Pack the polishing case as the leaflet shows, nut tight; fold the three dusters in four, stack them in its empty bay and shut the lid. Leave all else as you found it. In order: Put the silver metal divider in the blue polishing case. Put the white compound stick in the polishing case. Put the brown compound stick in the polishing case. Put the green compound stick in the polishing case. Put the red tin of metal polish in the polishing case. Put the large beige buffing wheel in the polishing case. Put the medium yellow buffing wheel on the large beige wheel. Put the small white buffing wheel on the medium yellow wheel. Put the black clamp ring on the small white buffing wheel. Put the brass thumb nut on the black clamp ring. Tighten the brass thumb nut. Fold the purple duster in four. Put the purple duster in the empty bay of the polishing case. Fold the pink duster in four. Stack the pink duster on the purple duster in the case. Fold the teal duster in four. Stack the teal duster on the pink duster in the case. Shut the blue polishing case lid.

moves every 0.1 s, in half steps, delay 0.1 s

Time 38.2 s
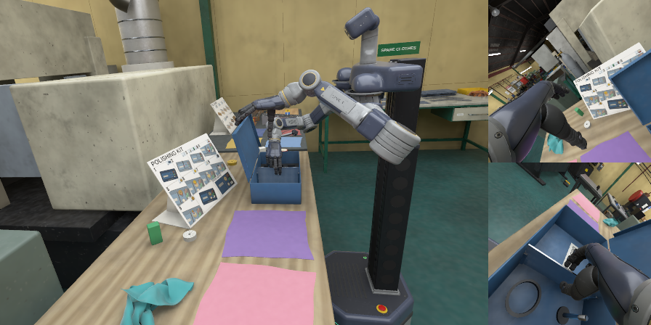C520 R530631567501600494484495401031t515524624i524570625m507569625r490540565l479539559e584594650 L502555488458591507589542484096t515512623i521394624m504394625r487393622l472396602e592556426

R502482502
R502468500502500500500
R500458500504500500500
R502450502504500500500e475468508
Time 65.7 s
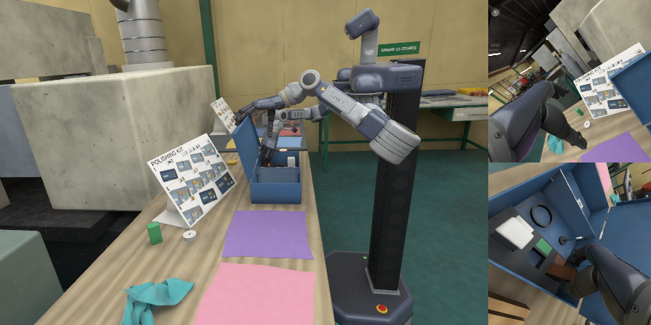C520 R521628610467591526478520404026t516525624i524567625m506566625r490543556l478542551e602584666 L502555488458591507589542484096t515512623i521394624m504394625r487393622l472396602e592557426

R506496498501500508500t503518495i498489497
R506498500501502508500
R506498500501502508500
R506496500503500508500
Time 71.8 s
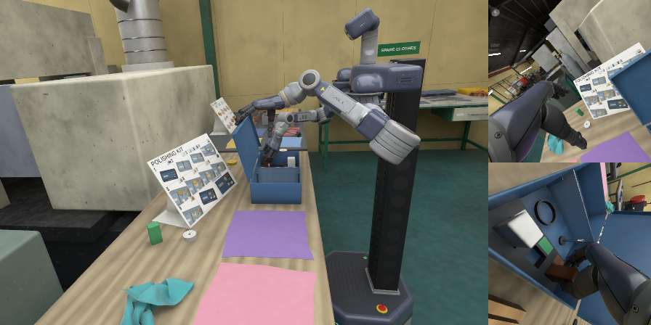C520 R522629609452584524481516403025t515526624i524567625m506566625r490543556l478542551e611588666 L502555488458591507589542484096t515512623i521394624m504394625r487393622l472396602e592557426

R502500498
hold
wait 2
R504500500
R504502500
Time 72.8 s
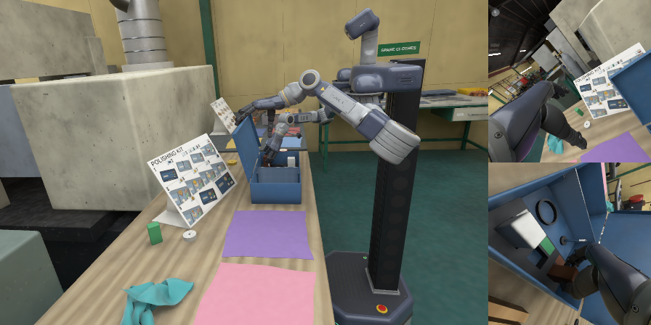C520 R522630609451584523480515403025t515526624i524567625m506566625r490543556l478542551e613589666 L502555488458591507589542484096t515512623i521394624m504394625r487393622l472396602e592557426

R502508500
R502510500
R502510500
R502508500t502517496
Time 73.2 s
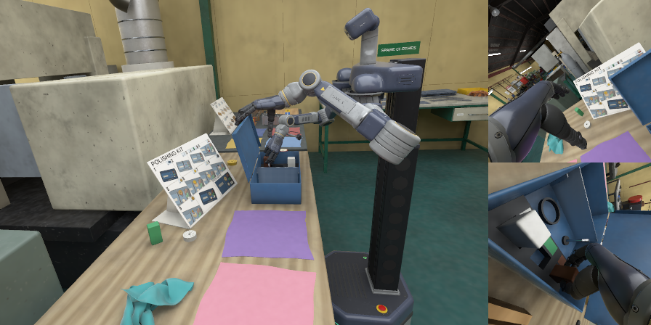C520 R522632609451584523480514403026t515526624i524567625m506566625r490543556l478542551e614590665 L502555488458591507589542484096t515512623i521394624m504394625r487393622l472396602e592557426

R502504500
R502502500
hold
hold
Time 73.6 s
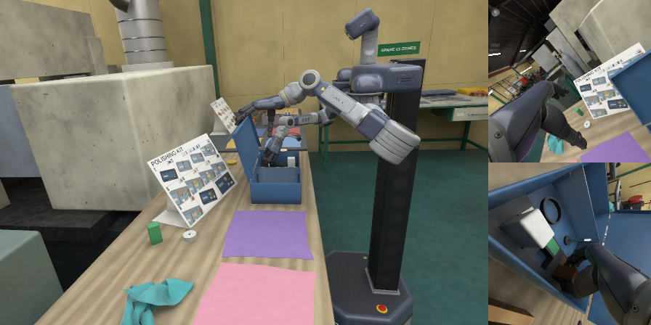C520 R522634609451584523480514403026t515526624i524566625m506566625r490543556l478542551e614591665 L502555488458591507589542484096t515512623i521394624m504394625r487393622l472396602e592557426

hold
R502502500t501509498i499495499m500497499
Rt500501500i500500501m500500501
Rt500499500i500502500m500502500
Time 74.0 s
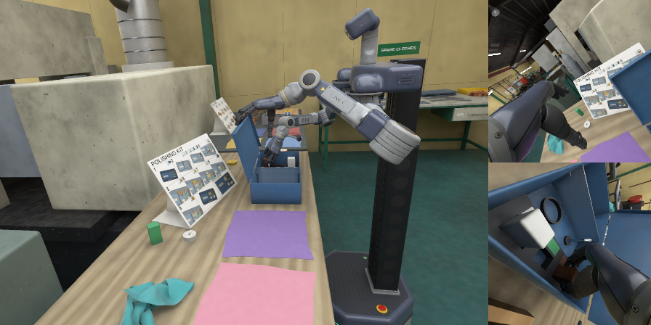C520 R522634609451584523480514403026t515525624i523567626m506566625r490543556l478542551e615591665 L502555488458591507589542484096t515512623i521394624m504394625r487393622l472396602e592557426

Rt500498500i500503500m500503500
Rt500497499i500504499m500504499
Rt501497500i500504500m500504500
hold
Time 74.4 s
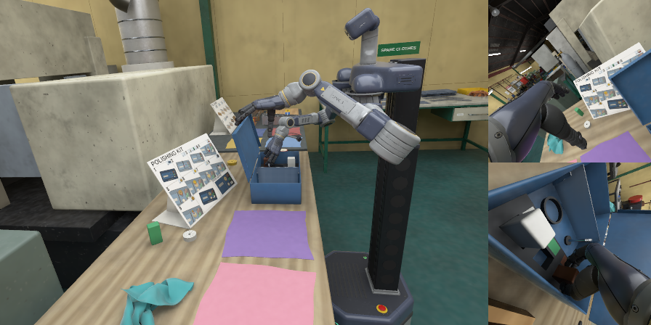C520 R522634609451584523480514403033t515522624i524570625m506569625r490543556l478542551e615591665 L502555488458591507589542484096t515512623i521394624m504394625r487393622l472396602e592557426

Rt500499500i500502500m500502500r500499502l500499501
Rm500502500r500500504l500499503
Rr500499504l500499503
Rr500497505l501498506
Rr500497504l501499503
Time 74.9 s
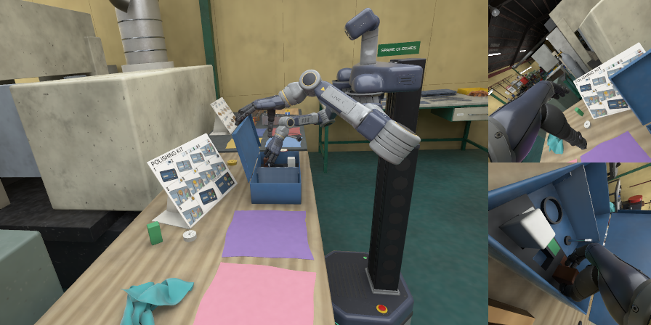C520 R522634609451584523480514403037t515520624i524573625m506572625r490543559l478541553e615591665 L502555488458591507589542484096t515512623i521394624m504394625r487393622l472396602e592557426

Rr500498504l500500503
R502492500l500500502
R502482500r500500502
R502470500
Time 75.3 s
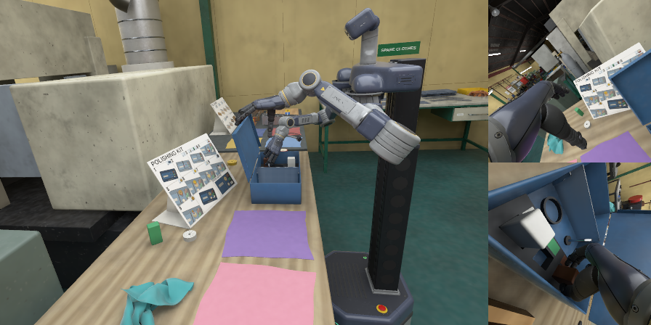C520 R522634609451584523480514403037t515520624i524573625m506573625r490540564l478540558e614591665 L502555488458591507589542484096t515512623i521394624m504394625r487393622l472396602e592557426

R504462500r500501501l501500501
R504452498e489476513
R504442498e485470515
R508438501e487470515
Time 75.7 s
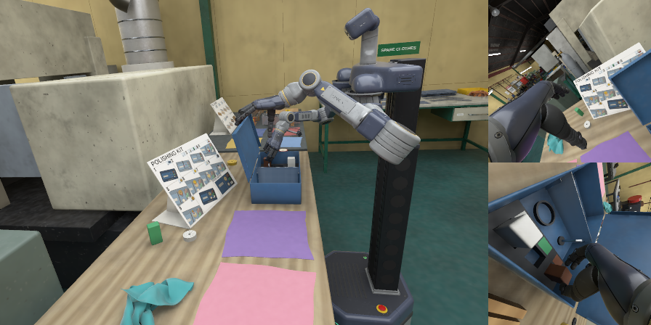C520 R523626609451584523480514403037t515520624i524573625m506573625r490540566l479539559e613587667 L502555488458591507589542484096t515512623i521394624m504394625r487393622l472396602e592556426

R514440503498500498500
R525446510496502494500
R541458519495502490500
R554472526493502488500
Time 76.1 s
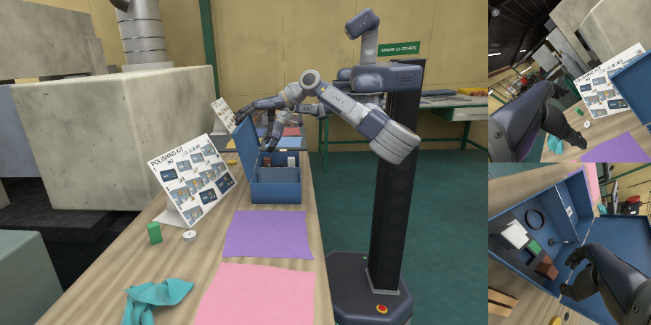C520 R526613610453585522480514403037t515520624i524573625m506573625r490540566l479539559e612581670 L502555488458591507589542484096t515512623i521394624m504394625r487393622l472396602e592556426

R562480530491500485500
R566484532491500483500
R566484532491502483500
R564484532491502483500e554484501
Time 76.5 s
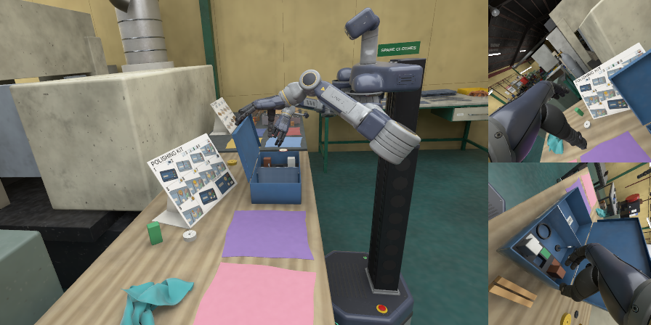C520 R539608616462591516481510402037t515520624i524573625m506573625r490540566l479539559e623579671 L503555488458591507589542484096t515512623i521394624m504394625r487393622l472396602e592556426

R564484530493500482500
R566484532493502482500
R566484532491502483500
R564484530491502483500
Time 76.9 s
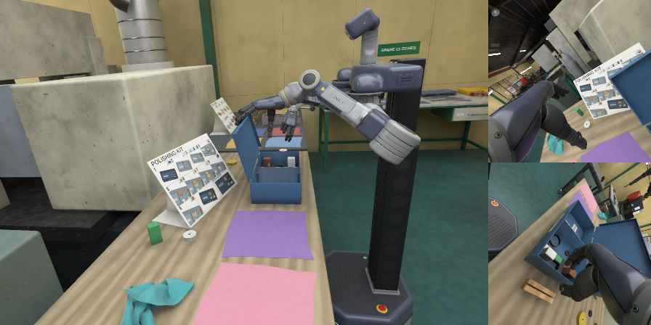C520 R553605623474596511480506402037t515520624i524573625m506573625r490540566l479539559e635577671 L502555488458591507589542484096t515512623i521394624m504394625r487393622l472396602e592557426

R558486530491502483500
R552488525493500486500e537484492
R545490523495500488500
R537492518495500490500
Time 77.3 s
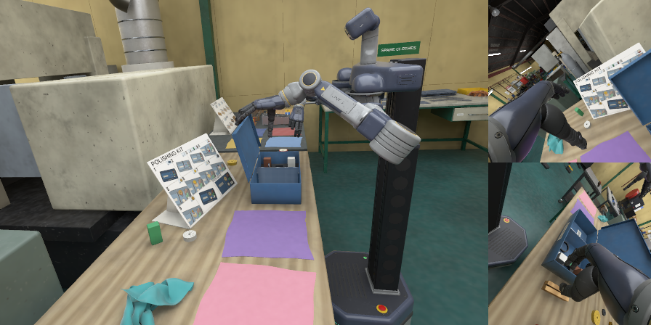C520 R566601629485599505480502402037t515520624i524573625m506573625r490540566l479539559e646575668 L502555488458591507589542484096t515512623i521394624m504394625r487393622l472396602e592556426

R529494514497500492500
R519496509
R510498503
R504498500500500498500
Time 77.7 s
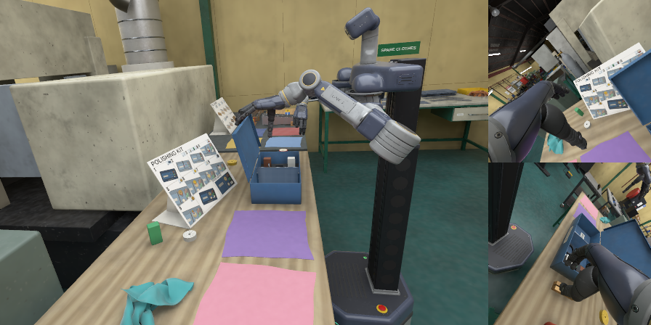C520 R573600632490600502480500402037t515520624i524573625m506573625r490540566l479539559e650574667 L502555488458591507589542484096t515512623i521394624m504394625r487393622l472396602e592556426

hold
hold
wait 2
R502502500
hold
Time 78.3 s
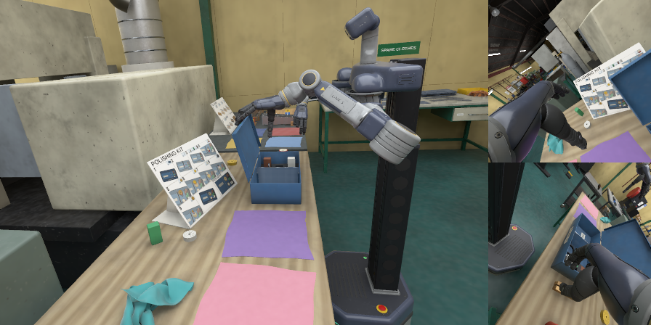C520 R573600632491600502480501402037t515520624i524573625m506573625r490540566l479539559e650573667 L502555488458591507589542484096t515512623i521394624m504394625r487393622l472396602e592556426

hold
hold
B501503498
B506511492
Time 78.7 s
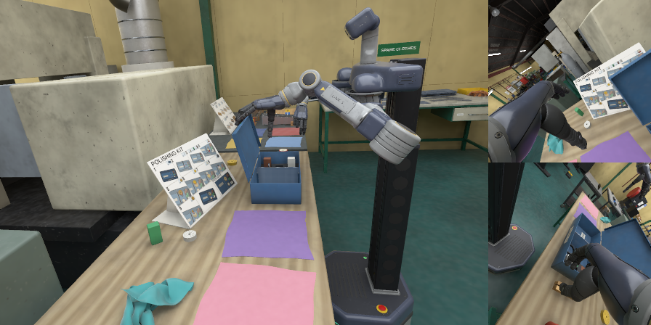C520 R573600632491600502480501402037t515520624i524573625m506573625r490540566l479539559e650574667 L502555488458591507589542484096t515512623i521394624m504394625r487393622l472396602e592556426

B512523483
B517535475
B522544469
B526551465
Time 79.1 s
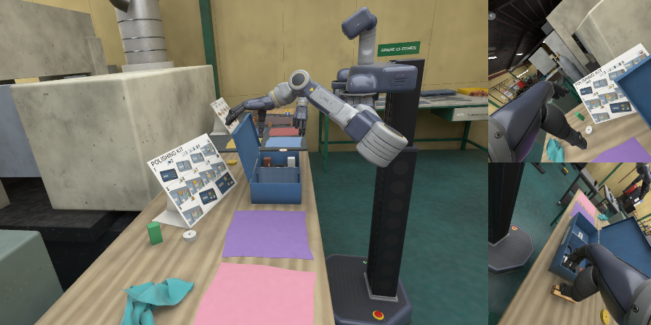C520 R571600625491600503474500403037t515520624i524573625m506573625r490540566l479539559e649574658 L492555486458590509588543479096t515512623i521394624m504394625r487393622l472396602e580557419

B528554462
B528554461
B526551463
B523545467
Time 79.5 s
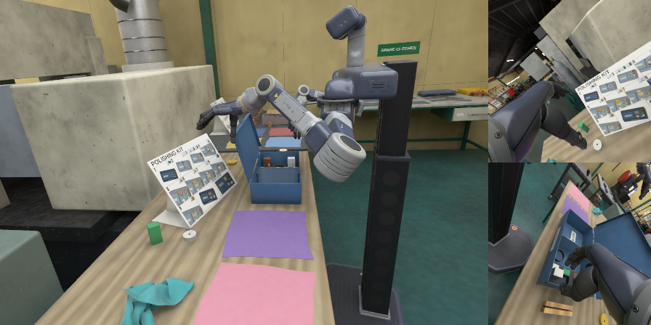C520 R562600610492600504463501407037t515520624i524573625m506573625r490540566l479539559e645574635 L468555481460591514585542469096t515512623i521394624m504394625r487393622l472396602e549556406

L506496502500500500500 B519537473
B514527481
L508496505 B507515489
hold
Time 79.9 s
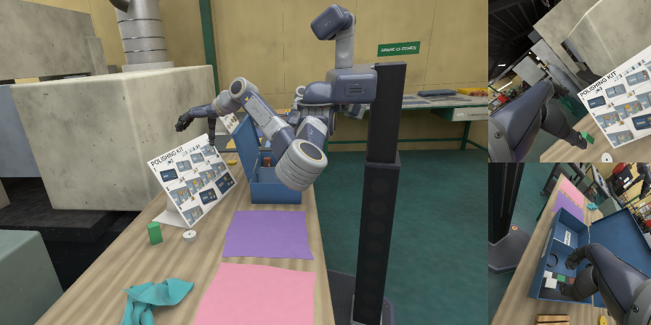C520 R557600602492600505457501410037t515520624i524573625m506573625r490540566l479539559e641574619 L453555479462591517583542463096t515512623i521394624m504394625r487393622l472396602e526556398

hold
hold
hold
R496498496500500500500
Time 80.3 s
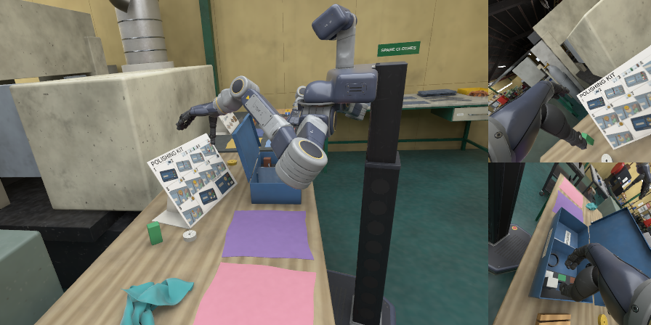C520 R558600603492600504456500410037t515520624i524573625m506573625r490540566l479539559e641574617 L454555481461591517582542463096t515512623i521394624m504394625r487393622l472396602e525556398

hold
hold
hold
R504500500
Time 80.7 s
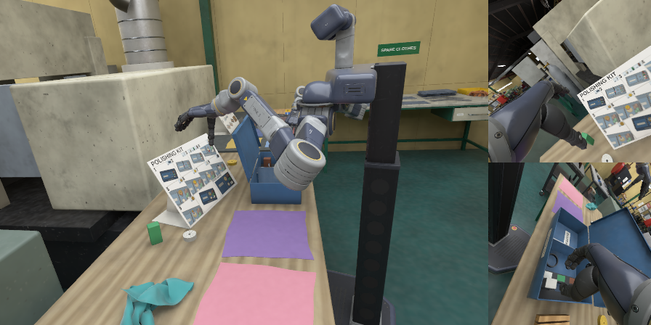C520 R557600602492600504456500410037t515520624i524573625m506573625r490540566l479539559e641574618 L453555480462591517583542463096t515512623i521394624m504394625r487393622l472396602e525556398

hold
hold
Li501500500r500507501l500501501
Li502500500m501500500r500533498l502518507
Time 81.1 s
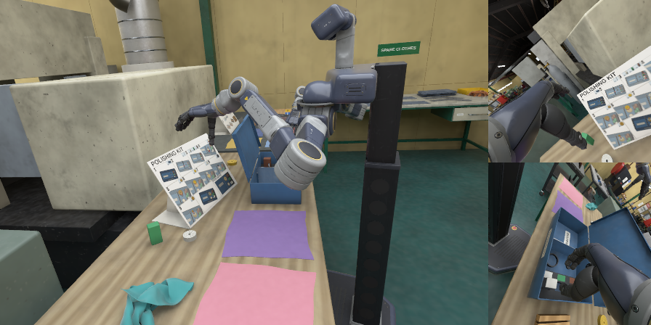C520 R557600602492600504456500410037t515520624i524573625m506573625r490540566l479539559e641574618 L453555480461591517583542463096t515512623i521394624m504394625r487393622l472396602e525556398

Lm502500500r501562474l505549500
Li502500500r502556453l507563474
Lr500532450l504545454
Lr501508471l501517460
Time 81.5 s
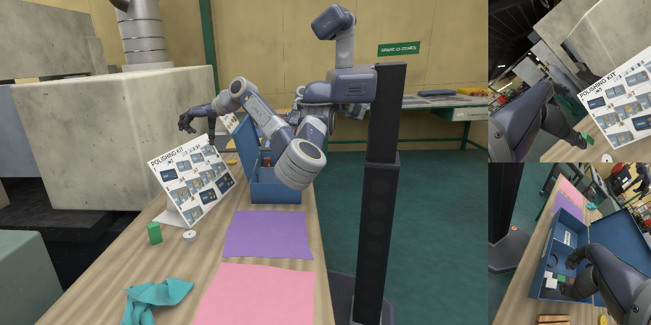C520 R558600602492600504456500410037t515520624i524573625m506573625r490540566l479539559e641574617 L454555480461591517583542463096t515512623i523395624m506394625r488458588l478455593e525556398

Lr501501488l500501481
Lr501500495l501500494
L498502496500502500500t500493501i500510501m500508500l501500496
L493508492500504500500t500488501i500515501m500512500
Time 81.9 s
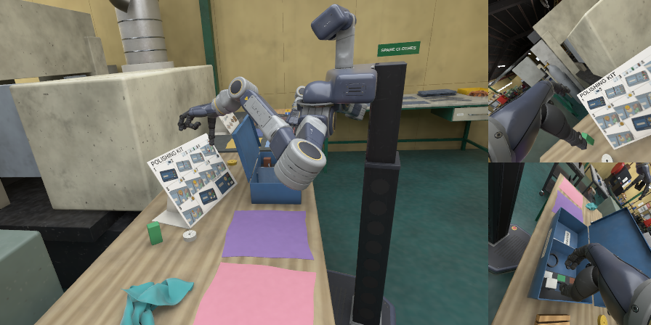C520 R557600602492600504456500410037t515520624i524573625m506573625r490540566l479539559e641574617 L453555480461591517583542463096t515512623i524395624m506394625r490460567l478461562e525556398

L487516485498508500500t500488501i500514500m500512500
L481524479498512498500t500487500i500511500m500512500
L474530472498514498500t500487500i500512500m500512500
L468534468498516498500t500487500i500511500m500512500
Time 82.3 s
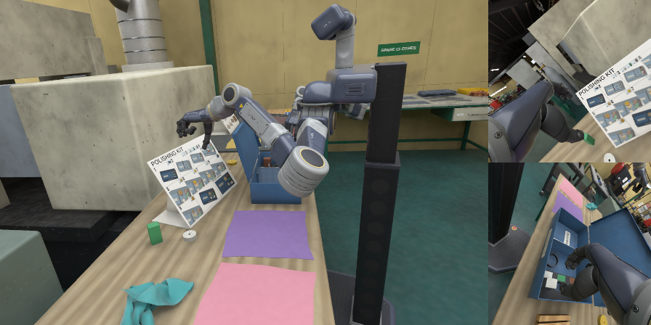C520 R558600602492600504456500410037t515520624i524573625m506573625r490540566l479539559e641574617 L450559477464591519580541456071t515497624i524413625m506409625r490460566l479461560e526561398

L464540464496518498500t500494500i500505500m500511500
L460544461496520498500t500496500i500503500m500505500e506530506
L459544459496522498500t500497500m500504500
L459544459496522498500t500496500
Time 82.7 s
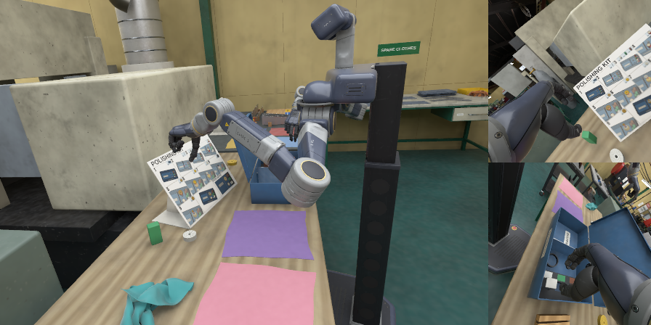C520 R557600602492600504456500410037t515520624i524573625m506573625r490540566l479539559e641574617 L441569469469592522574538444052t515487624i524421625m506421625r490460566l479461560e528569399

L459546459494522498500t500494499i500504499m500504499r500500499l500500499
L457546459494522500500t500499500i500501500m501500500r499500500l501500500
L456546463496520500500r499500500
L458548471496520498500r500500501e469506516
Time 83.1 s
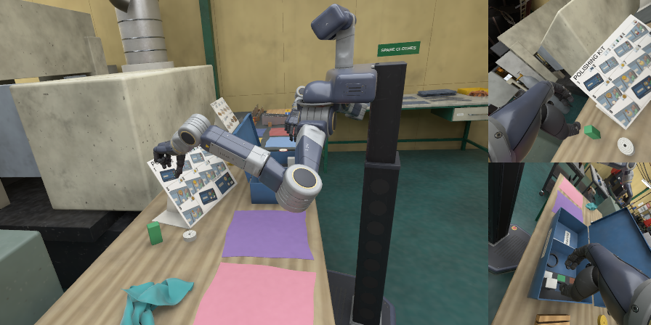C520 R557600602492600504456500410037t515520624i524573625m506573625r490540566l479539559e641574617 L431579460474594523564535432045t515483624i524424625m506423625r490460566l479461559e524574403

L459550481496518498500i500499500e465502518
L458552491496516500500e462506524
L458554501496514502500e460508528
L459558509496514500500e460508530
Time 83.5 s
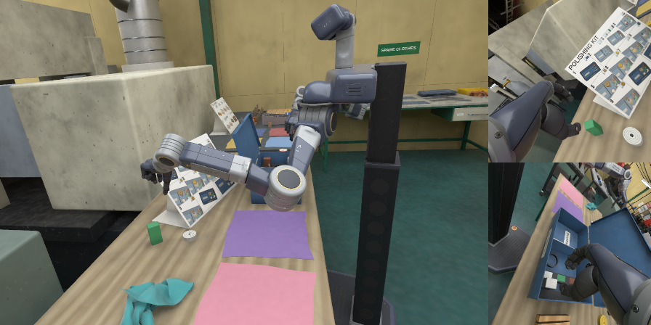C520 R557600602492600504456500410037t515520624i524573625m506573625r490540566l479539559e641574617 L422591457478595524555532423047t515484624i524422625m507422625r490460566l479461560e517575407

L461558516496512500500e458508533
L461558518496512502500e458508537
L463556516496512502500e460504537
L469556514498508500500e464504534
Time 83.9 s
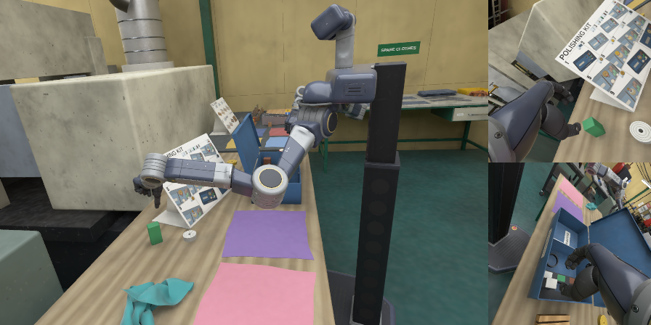C520 R557600602492600504456500410037t515520624i524573625m506573625r490540566l479539559e641574617 L413604460481595524546530417047t515484624i524422625m507422625r490460566l479461560e507577415

L475552510498506500500
L485546509
L492538507
L494530504
